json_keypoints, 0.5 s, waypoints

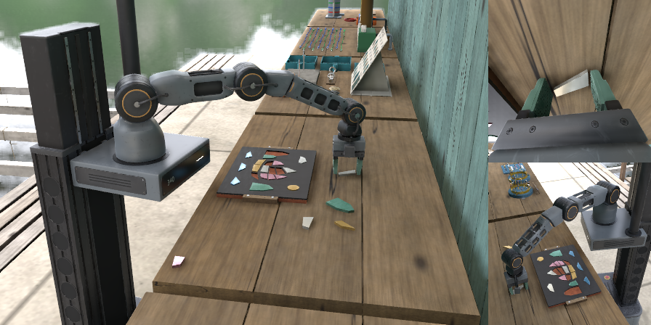R 568 372 838, -1 -1 -100, 96 29 -1, 61. Base. Camera 884 -1188 1506, -36 85 -38, 92 39 -2
{"arm": {"points": [569.2, 372.6, 958.5, 529.6, 360.4, 838.9, 606.8, 383.6, 838.1]}, "base": [0.0, 0.0, 0.000]}

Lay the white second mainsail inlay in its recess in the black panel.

{"arm": {"points": [569.1, 372.7, 957.0, 532.9, 361.6, 837.4, 603.4, 382.8, 836.7]}, "base": [-0.1, 0.0, 0.000]}
